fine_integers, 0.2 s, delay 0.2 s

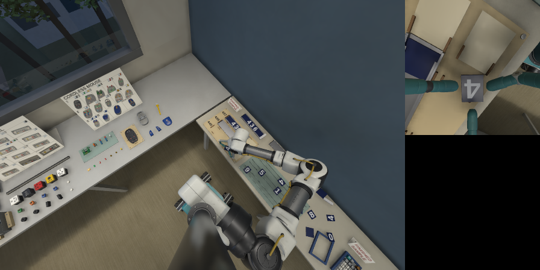R 387 137 2, -5 11 -99, -99 15 7, 46, tips 0 -29 168, 25 14 168, -25 14 168. Base. Camera 20 35 1145, 26 25 -93, 69 -72 0
38678,13742,202,-20137,23565,1865,4563,0,-2946,16781,2533,1425,16791,-2533,1436,16778,0,0,0

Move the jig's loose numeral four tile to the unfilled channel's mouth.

38625,13917,-1499,-20367,23381,1738,4524,0,-2955,16792,2483,1443,16796,-2483,1455,16783,2,-7,0
